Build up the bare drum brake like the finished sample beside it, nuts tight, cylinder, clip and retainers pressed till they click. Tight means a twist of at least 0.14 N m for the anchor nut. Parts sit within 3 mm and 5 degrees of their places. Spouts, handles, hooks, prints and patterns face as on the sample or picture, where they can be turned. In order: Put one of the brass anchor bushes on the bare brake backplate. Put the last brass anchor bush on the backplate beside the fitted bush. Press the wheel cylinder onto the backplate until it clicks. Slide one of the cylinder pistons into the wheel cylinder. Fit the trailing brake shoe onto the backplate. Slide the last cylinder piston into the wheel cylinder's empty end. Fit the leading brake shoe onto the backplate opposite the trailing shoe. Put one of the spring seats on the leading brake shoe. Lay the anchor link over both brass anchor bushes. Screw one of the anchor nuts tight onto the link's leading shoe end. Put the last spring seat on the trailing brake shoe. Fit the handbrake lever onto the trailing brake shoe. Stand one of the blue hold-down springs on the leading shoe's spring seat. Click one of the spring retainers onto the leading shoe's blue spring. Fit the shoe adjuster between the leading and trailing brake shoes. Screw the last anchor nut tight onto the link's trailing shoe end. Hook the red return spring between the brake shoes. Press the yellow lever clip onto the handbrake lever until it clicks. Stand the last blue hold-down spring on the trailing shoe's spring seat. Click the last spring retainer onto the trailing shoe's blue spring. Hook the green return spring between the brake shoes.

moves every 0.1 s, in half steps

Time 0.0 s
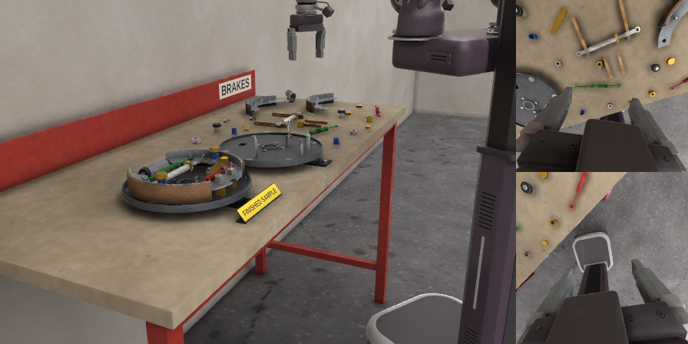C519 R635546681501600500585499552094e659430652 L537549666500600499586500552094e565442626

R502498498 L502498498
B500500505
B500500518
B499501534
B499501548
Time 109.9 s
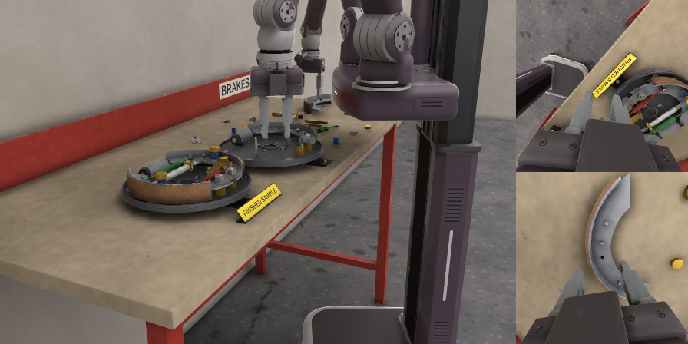C519 R548590737500600500591500459060e558478695 L507566499500600501400500494032e540452523

hold
R502500500
R505506511500498500500
R508514519
R507524515
R503532508
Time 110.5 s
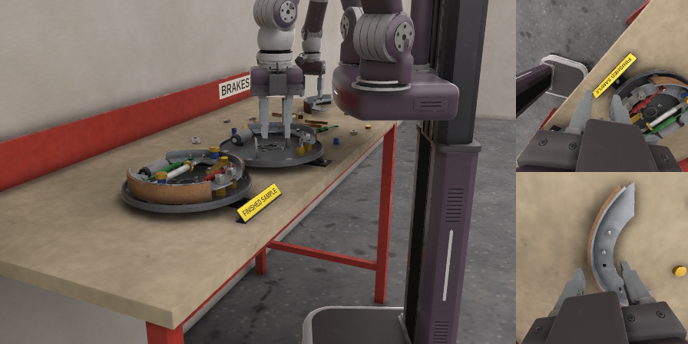C519 R549594740500600500591499459060e558481698 L507566499500600501400500494032e540452523

R502532502
R502530498
R502522498
R500514500
hold
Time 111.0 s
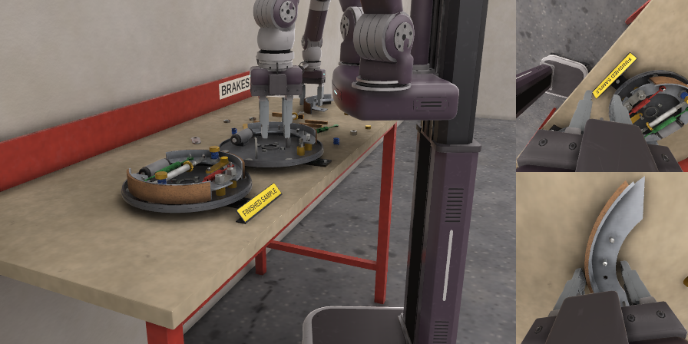C519 R549601740500600500591500459060e558487701 L507566499500600501400500494032e540452523

R500500498
R502498498502500500460
R502498498500500500460
R500498498500500502460
R500498498500500502490
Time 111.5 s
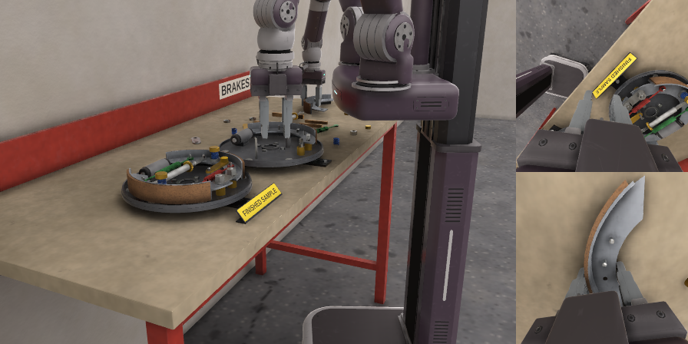C519 R549601740500600500591500459046e558487701 L507566499500600501400500494032e540452523

R500498498500500500490
R500498498500500500490
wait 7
R500496496
hold
hold
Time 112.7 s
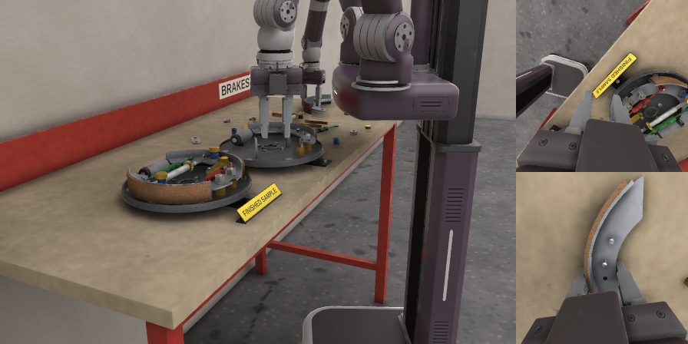C519 R549601740501600500591499459046e558487701 L507566499500600501400500494032e540452523

R500498498
R500498498502498502514
hold
R500496498500500500500
R500484498
R500472498
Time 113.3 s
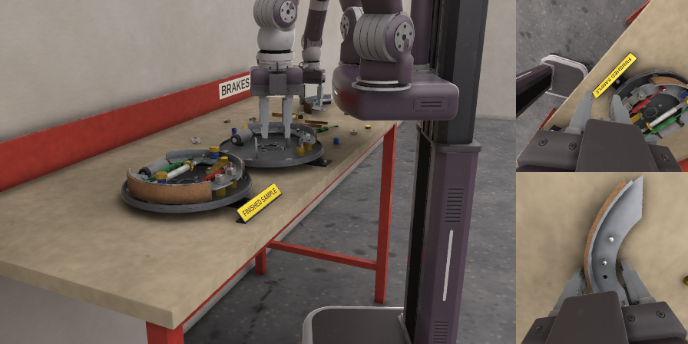C519 R549600740501600500591499459060e558486700 L507566499500600501400500494032e540452523

R499458494
R497452488
R496460484
R496476484500500502500
R497488490
